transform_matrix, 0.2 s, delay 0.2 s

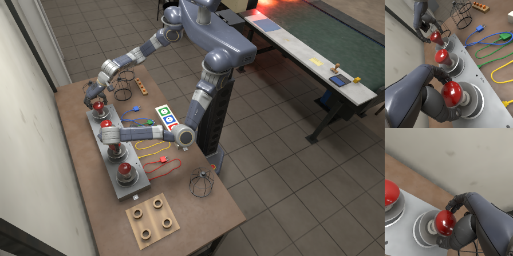R 576 -144 150, 0 -1 -100, 99 -10 0, 61, tips 15 8 125, 24 84 125, 6 85 125, -10 41 63, -22 40 57. L 575 148 147, 0 1 -100, -7 100 1, 62, tips 15 -8 125, 24 -85 126, 7 -85 126, -10 -40 64, -22 -39 56. Base. Camera 610 877 1117, -34 -52 -78, -88 48 6
right matrix: 0.103 0.995 -0.005 0.576 0.995 -0.103 -0.006 -0.144 -0.006 -0.004 -1.000 0.150; gripper: 0.061; thumb: 0.015 0.008 0.125; index: 0.024 0.084 0.125; middle: 0.006 0.085 0.125; ring: -0.010 0.041 0.063; little: -0.022 0.040 0.057
left matrix: -0.997 -0.072 -0.001 0.575 -0.072 0.997 0.009 0.148 0.001 0.009 -1.000 0.147; gripper: 0.062; thumb: 0.015 -0.008 0.125; index: 0.024 -0.085 0.126; middle: 0.007 -0.085 0.126; ring: -0.010 -0.040 0.064; little: -0.022 -0.039 0.056
base: 0.000 0.000 0.000

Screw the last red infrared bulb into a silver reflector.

right matrix: -0.649 0.761 -0.002 0.576 0.761 0.649 0.001 -0.144 0.002 -0.001 -1.000 0.149; ring: -0.010 0.040 0.065; little: -0.021 0.040 0.058
left matrix: -0.635 -0.772 -0.002 0.575 -0.772 0.635 0.003 0.147 -0.001 0.003 -1.000 0.148; gripper: 0.061; thumb: 0.015 -0.009 0.125; index: 0.023 -0.085 0.126; ring: -0.010 -0.040 0.066; little: -0.021 -0.039 0.060
